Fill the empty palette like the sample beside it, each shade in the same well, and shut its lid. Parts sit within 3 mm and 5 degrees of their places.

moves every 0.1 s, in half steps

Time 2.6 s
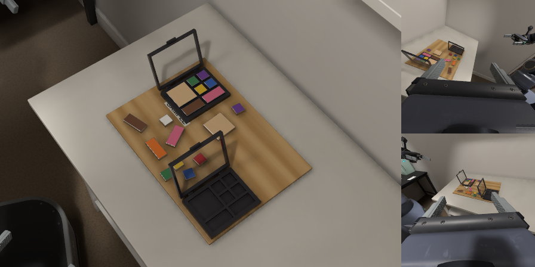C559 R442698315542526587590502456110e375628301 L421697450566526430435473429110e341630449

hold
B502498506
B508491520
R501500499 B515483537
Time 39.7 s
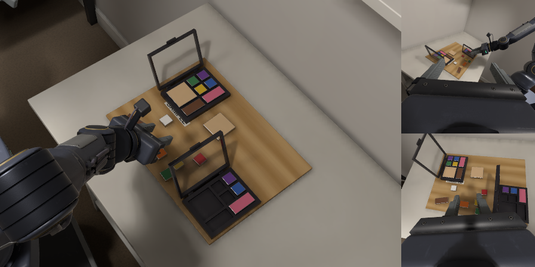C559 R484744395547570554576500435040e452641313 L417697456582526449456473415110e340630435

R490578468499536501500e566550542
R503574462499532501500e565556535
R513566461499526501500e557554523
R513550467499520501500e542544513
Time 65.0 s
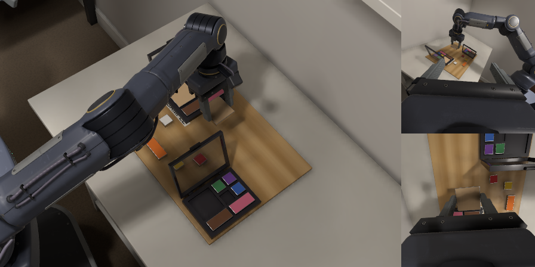C559 R517752418516597481424500436058e470676360 L417697456582526449456473415110e340630435

R482402446501502501500
R486424426
R492446412
R497476399499502501500
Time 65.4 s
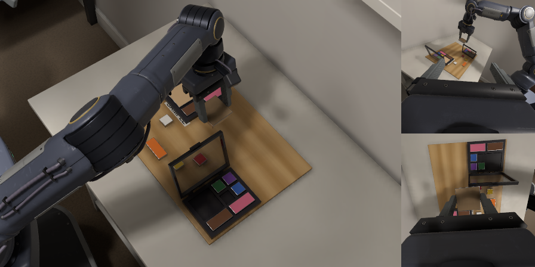C559 R514733403516597482423501436058e468661345 L417697456582526449455473415110e340630435

R499502392
R499530392500502500500
R497550399500502500500
R495568412
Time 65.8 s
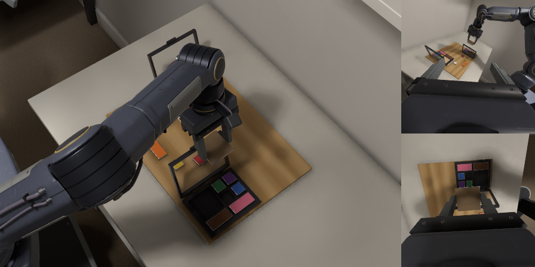C559 R514738381516597481422500437058e467655328 L417697456582526449455473415110e340630435

R490578425500504500500
R487582441
R488580457
R488570473
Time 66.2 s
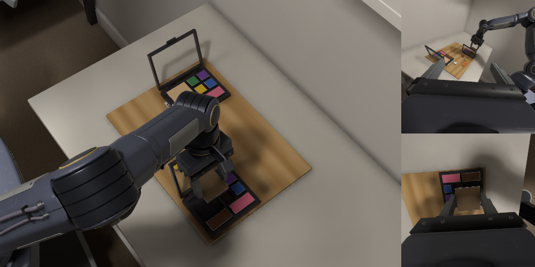C559 R512755368515597481421500439058e469656322 L417697456582526449456473415110e340630435

R491554484
R493536493
R496522496
R497510500
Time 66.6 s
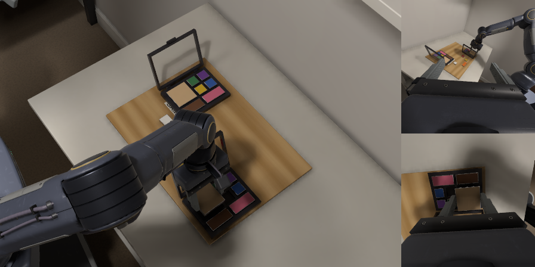C559 R511764366515597481421500439058e471659323 L417697456582526449456473415110e340630435

R499502499
hold
R499498499
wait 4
R499506499501502501500
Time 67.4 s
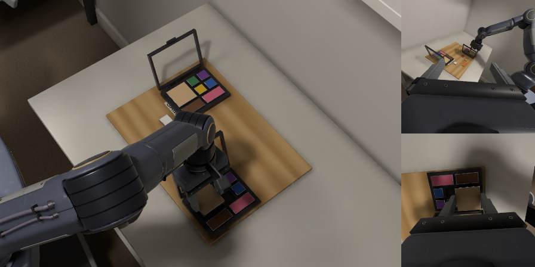C559 R511765366515597481421500439058e471660323 L417697456582526449456473415110e340630435

R499514499
R499520499
R499518499
R499514499
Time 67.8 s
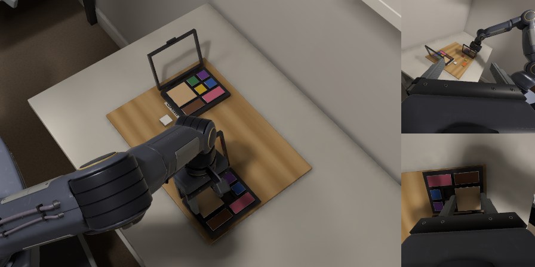C559 R511769366514597481421500439058e473662324 L417697456582526449456473415110e340630435

R499510499
hold
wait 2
R499498499500500500510
R499498499500500500509
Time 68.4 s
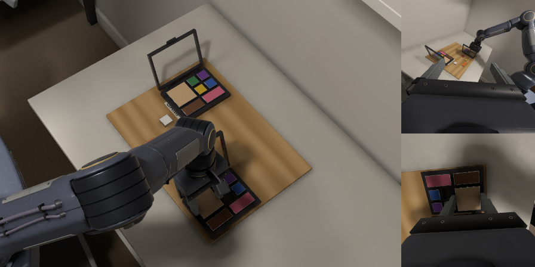C559 R511770366514597481421500439058e473662324 L417697456582526449456473415110e340630435

hold
hold
R499490499
R499472499499500499500
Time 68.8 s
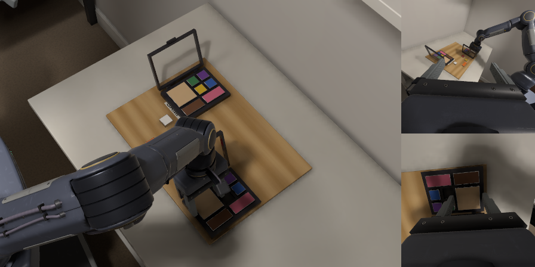C559 R511769366514597481421500439067e473662324 L417697456582526449456473415110e340630435

R499450499496500498500
R497428500493500495500
R491410508489500491500
R481398520482500487500
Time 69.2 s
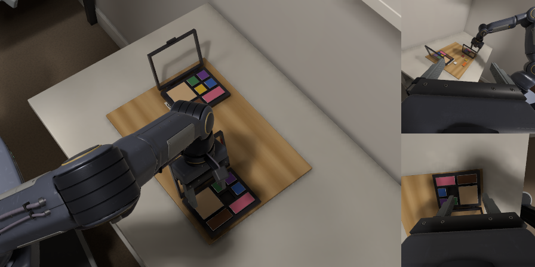C559 R510756367518596477421500439067e468655324 L417697456582526449456473415110e340630435

R470402536478500482500
R461418549474498481500
R454442562473498479500
R449466572473500479500
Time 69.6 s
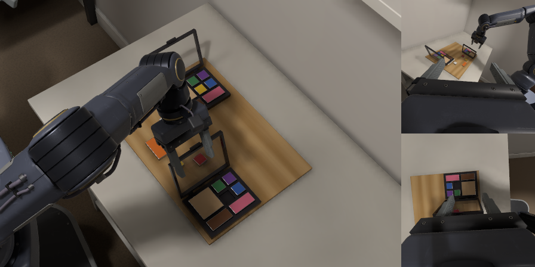C559 R503738377531587461421500438067e461649336 L417697456582526449456473415110e340630435

R450496573474500481500e492528600
R458526566478498482500
R467554552482498484500
R476576539484500485500
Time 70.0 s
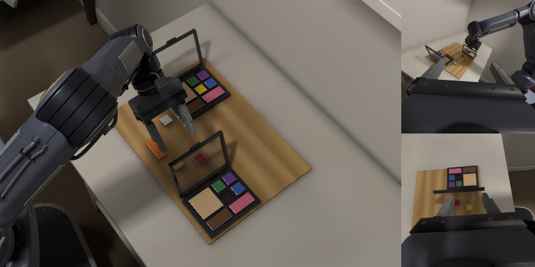C559 R494742391542574447422500438067e459657357 L417697456582526449456473415110e340630435

R488586525488500490500
R497584511492498494500
R501566501496498496500
R502546496
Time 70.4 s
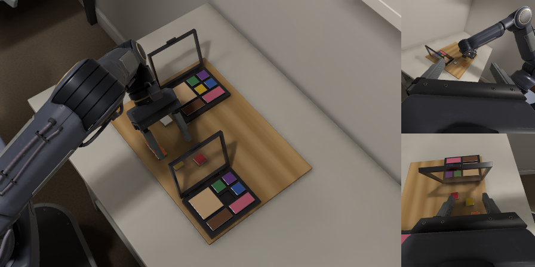C559 R492759395546567442422500438067e460668369 L417697456582526449456473415110e340630435

R500528497500500500500
hold
hold
hold
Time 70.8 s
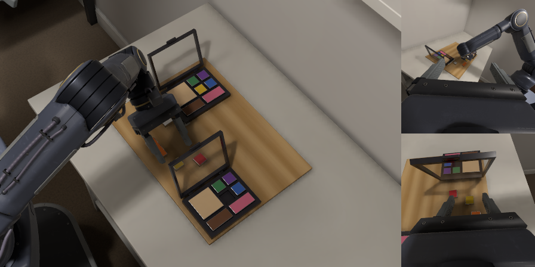C559 R492763395546567442422500438067e460671371 L417697456582526449456473415110e340630435

hold
R503514492500500500473
R506528486500502500500
R508532485
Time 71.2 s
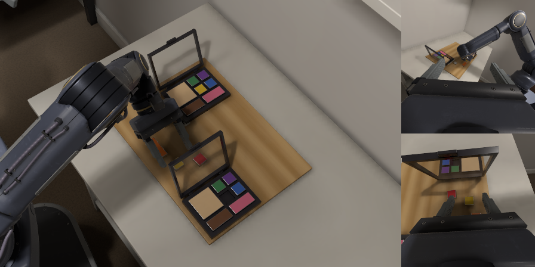C559 R493766393546567442421500438067e461672371 L417697456582526449456473415110e340630435

R506530486500502500500
R503522489
R502516493
R500508497
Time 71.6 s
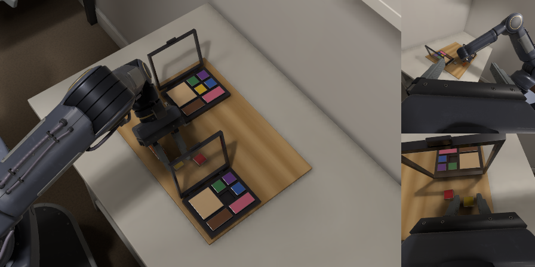C559 R494771391545567441421500439040e462676371 L417697456582526449456473415110e340630435

hold
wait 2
R499498499501500499482
hold
hold
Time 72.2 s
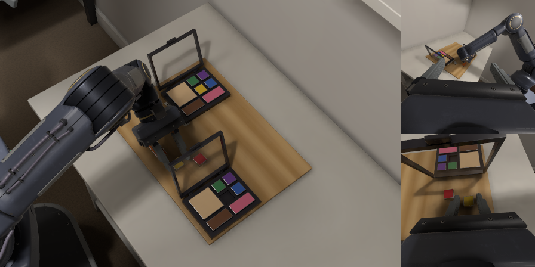C559 R494771392546567441421500439040e462676372 L417697456582526449456473415110e340630435

hold
hold
hold
hold
R500498497501500501496
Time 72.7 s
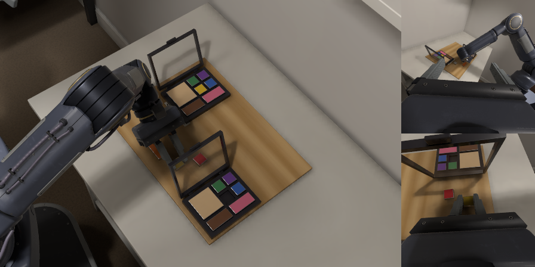C559 R494771392546567441421501439025e462676372 L417697456582526449456473415110e340630435

hold
hold
hold
R497482497500498500500
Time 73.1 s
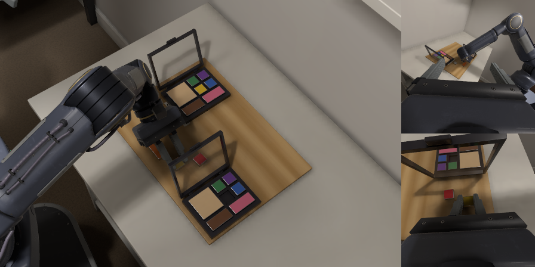C559 R494771392545568442421500439025e462675371 L417697456582526449456473415110e340630435

R496462498500496500500
R492438500500488500500
R489422500499482499500
R485408498500472500500
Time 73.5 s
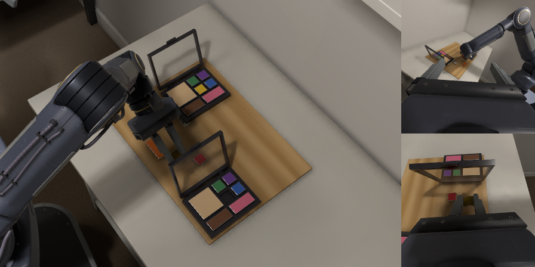C559 R493760392550567445426500433025e460666367 L417697456582526449456473415110e340630435

R485406498500466500500
R489414494500462500500
R495428491500462500500e481442438
R503438486500462500500e487450433
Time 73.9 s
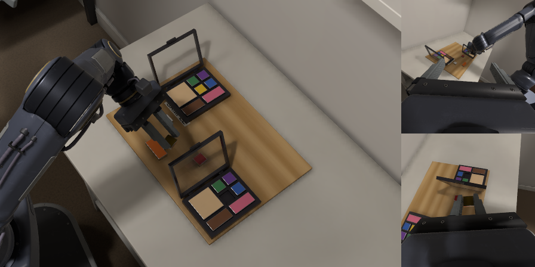C559 R491744391561567459444500417025e454651355 L417697456582526449455473415110e340630435

R512448481499462499500
R519460477500460500500
R525472474500462500500
R529484470500462500500
